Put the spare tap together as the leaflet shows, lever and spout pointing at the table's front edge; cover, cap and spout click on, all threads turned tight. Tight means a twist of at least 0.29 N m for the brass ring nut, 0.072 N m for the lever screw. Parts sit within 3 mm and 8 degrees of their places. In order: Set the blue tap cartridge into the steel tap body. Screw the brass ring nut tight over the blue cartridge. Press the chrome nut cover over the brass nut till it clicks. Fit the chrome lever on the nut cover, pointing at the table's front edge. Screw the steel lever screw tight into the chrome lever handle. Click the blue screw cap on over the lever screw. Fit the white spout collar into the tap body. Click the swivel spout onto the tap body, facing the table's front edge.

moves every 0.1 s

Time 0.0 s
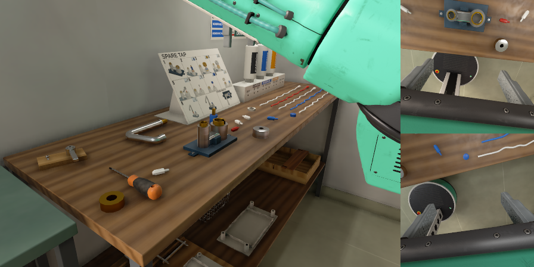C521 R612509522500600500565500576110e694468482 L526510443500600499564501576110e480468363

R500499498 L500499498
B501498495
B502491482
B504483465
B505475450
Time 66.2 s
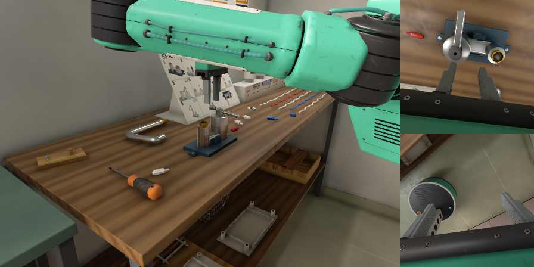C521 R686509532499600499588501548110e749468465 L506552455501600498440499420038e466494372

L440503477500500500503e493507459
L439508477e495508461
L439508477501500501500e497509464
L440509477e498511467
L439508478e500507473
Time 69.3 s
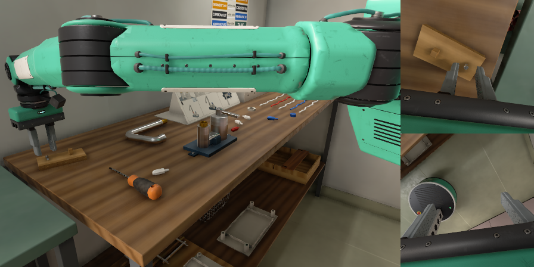C521 R685509531500600499588501548110e749468465 L395579414500600500440499420029e463509351

L499511501
L500503499500499500471
hold
L501499499500500500500
hold
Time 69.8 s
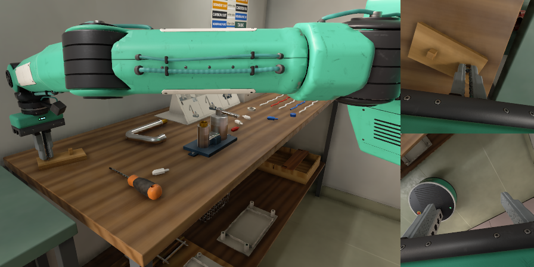C521 R686508531500600500588500548110e749468465 L395582414500600499440499420008e463510353

hold
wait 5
L501487499
L504474500500499500500
L518465504500494500500e501486488
L535464510500488500500e501485482
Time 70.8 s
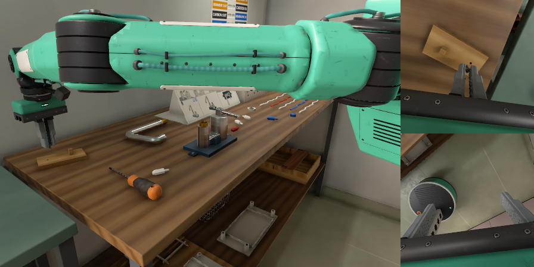C521 R685508531500600500588500548110e749468465 L399572416499600500445499416008e463507349

L550470516500484500500e502488480
L559478519500483499500e502491484
L564483520500483499500
L565484521500482499500
L564485520500482499500
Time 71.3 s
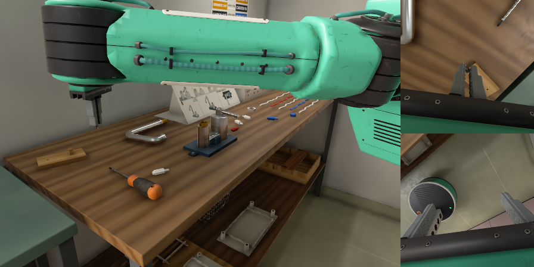C521 R686508531500600499588501548110e749468465 L430561427499600500474499403008e464503341

L564485520500482498500
L565484521500482498500
L565484521500483499500e499492516
L565485521500483499500e499490520
L565486521500482499500e500488525
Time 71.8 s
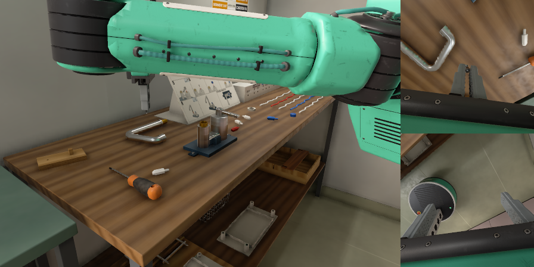C521 R686508531500600499588500548110e749467465 L463553440499600500506500400008e464499345

L565487521500482499500
L565488521500483499500
L565491521500483499500
L565496520500482499500e505488542
L564499520500483499500e507487544
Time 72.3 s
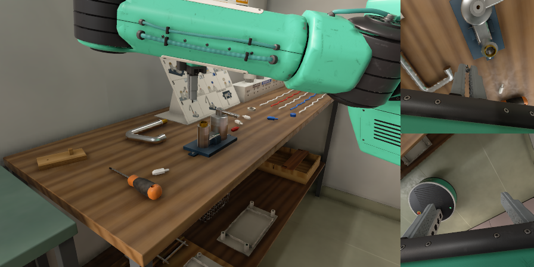C521 R686509531500600499588500548110e749468465 L497549452499600499538500407008e465493363

L560501519500484499500e509489544
L548505515500488499500
L534508510500493499500
L517506505
L505502500
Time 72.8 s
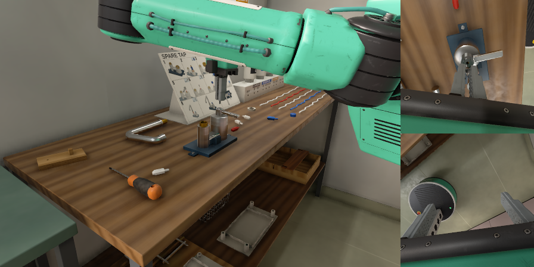C521 R686509532500600499588501548110e749468465 L515552459500600499551499414008e468490380

L500500498
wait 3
L499500499
hold
hold
L499499499
hold
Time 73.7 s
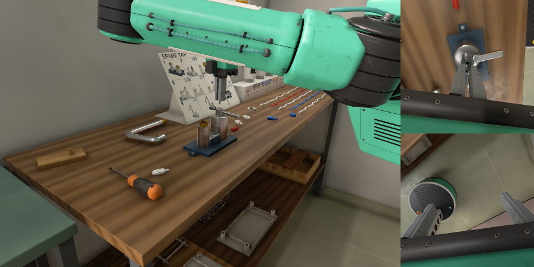C521 R686509531500600499588501548110e749468465 L515552459500600499551499414008e468491380

hold
L500500498
L500502498
L500504499501499500500
L500504499
L500504498
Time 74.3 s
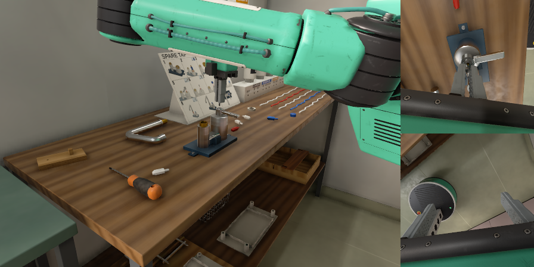C521 R686509531500600499588501548110e749468465 L515553459500600500552500415008e468491379

L500504498
L500504499
L500504499
L500504499
L500499499
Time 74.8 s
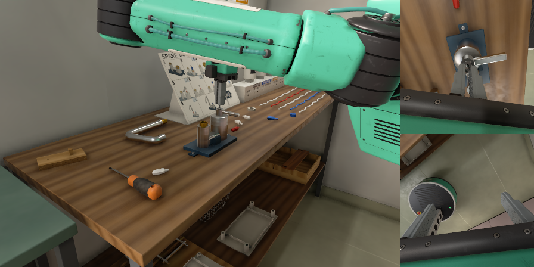C521 R686509531500600500588501548110e749468465 L515555459500600500552500415008e467492379

hold
hold
hold
hold
hold
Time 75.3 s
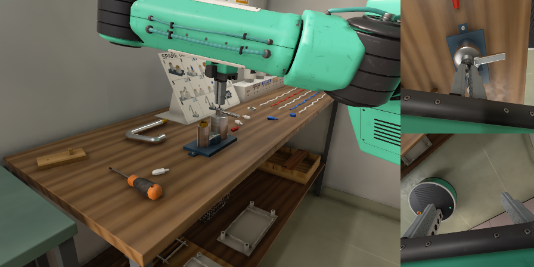C521 R686509531500600499588501548110e749468465 L515555459500600500552500414008e467492379

hold
hold
L500501499
L500502499500501500500
L500501498
hold
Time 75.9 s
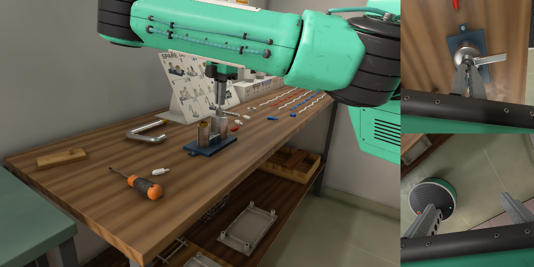C521 R686509531500600499588501548110e749468465 L515555459500600500551500414008e467492380

L500501497
hold
L501500499
hold
hold
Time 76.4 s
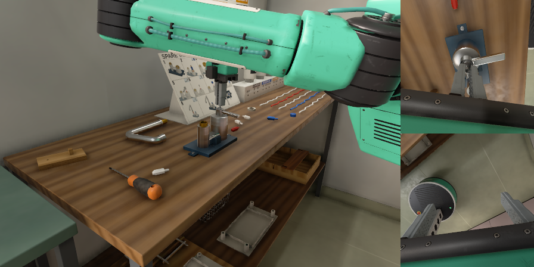C521 R686509531500600499588501548110e749468465 L516556459500600500551500414008e467493380

L500499500
L499499499
L499500498
L499502498
L500503499
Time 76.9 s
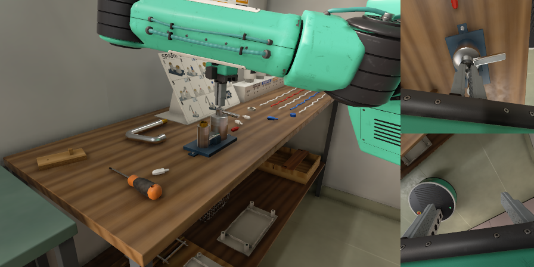C521 R686509531500600499588501548110e749468465 L515556459500600500551500414008e467493379

L500503499
L500503499
L500504499
L500504498
L500503498
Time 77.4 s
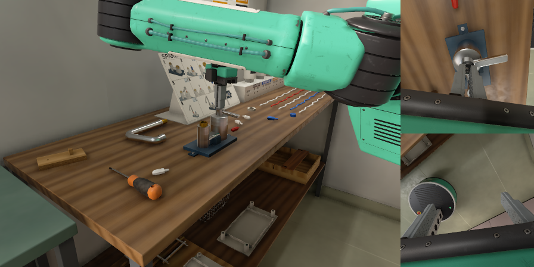C521 R686509531500600499588501548110e749468465 L515558459500600500551500414008e467494380

L500505498
hold
L500500499
hold
hold
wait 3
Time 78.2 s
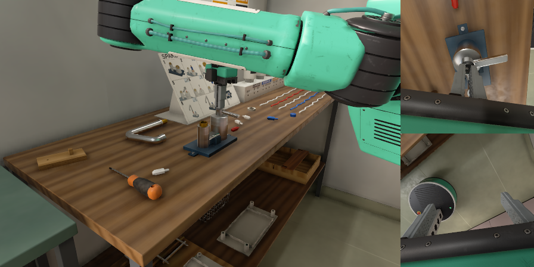C521 R686509531500600499588501548110e749468465 L515558459500600500551500414008e467494380

L500500498
L500501498500504500500
L501501498500524500500
L501501498500545500500
L501501498500556500500e500504502
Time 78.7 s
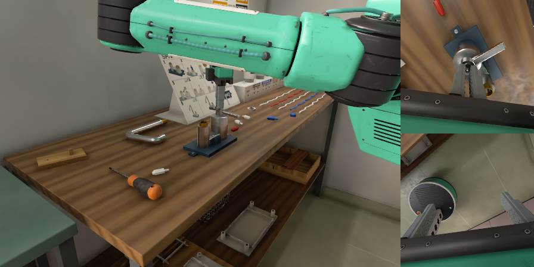C521 R686509531500600499588501548110e749468465 L515558459500600500510500400008e467495380

L501501498501559500500
L501501498501559500500
L501501497501559500500e501504502
L501501497500559500500
L501501497500559501500
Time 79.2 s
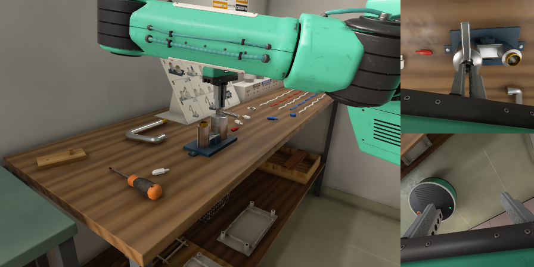C521 R686509532500600499588501548110e749468465 L515558459500600500417500444008e467496380

L501501497500559501500e500504502
L501501497500559500500
L501501496500559500500
L501501496500559500500e499503499
L500501496500559500500e500501500
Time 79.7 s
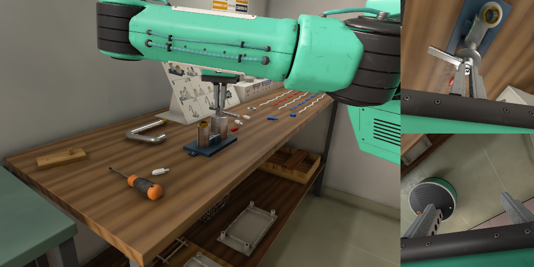C521 R686509532500600499588501548110e750468465 L515558459500600501407500537008e466498379

L500501496500559500500e501503502
L500501496500559501500e500504501
L500501496500559501500e500503501
L500501496499559501500
L499501497499559501500
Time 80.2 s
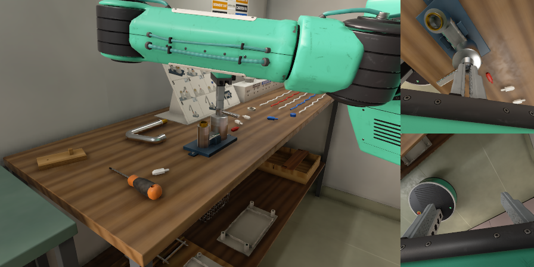C521 R686509532500600499588501548110e750468465 L515558459500600501487499599008e466499379

L499501497500560500500
L499501497500559500500e500503501
L499501497500559501500
L499501497500559501500
L499501497500559501500e500502501
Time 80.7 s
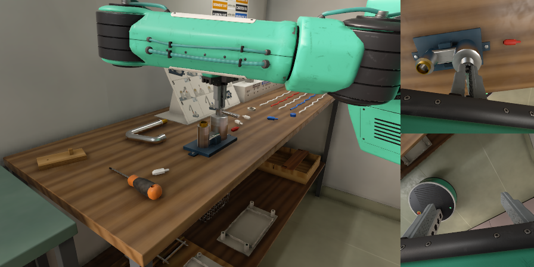C521 R686509531500600499588501548110e750468465 L515558459501600501582499558008e466501379

L499501498500559501500
L499501498500559501500
L500501498500555501500
L500501498500535501500
hold
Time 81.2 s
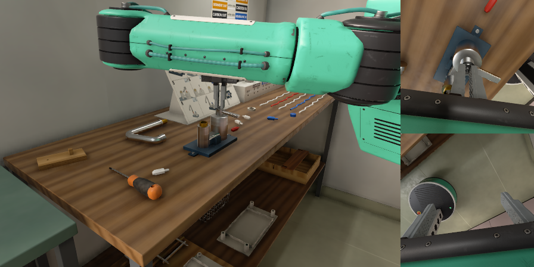C521 R686509531500600499588501548110e750468465 L515558459501600500594500467008e466503380

hold
hold
L500499499
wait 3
L500499499500500500510
L500499499500500500506
hold
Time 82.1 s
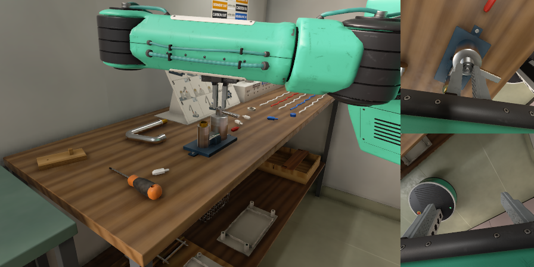C521 R686509531500600499588501548110e749468465 L515558459500600500594500467014e466503380

hold
L499500498500491500500
L499501498500469500500
L500501498500449499500
L500500498500441499500e501498501
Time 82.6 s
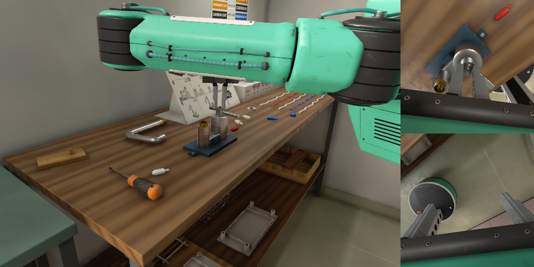C521 R686509531500600499588501548110e749468465 L515558459500600500600500507014e466503380

L500500498500440499500
L500500498500440500500
L500500498499440499500e500497500
L500500499499440499500
L500500499500440499500
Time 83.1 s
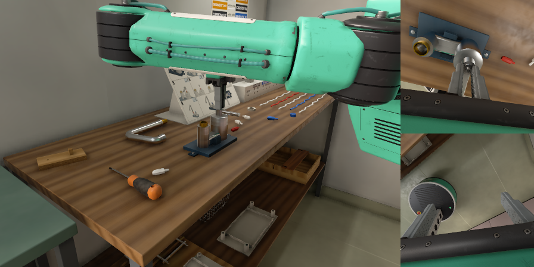C521 R686509531500600499588501548110e749468465 L515558459501600500539500592014e466501380

L500500499500440500500
L499500498499440500500e501497502
L499500498499440499500
L500500499500440499500
L500500499500440500500e501497502
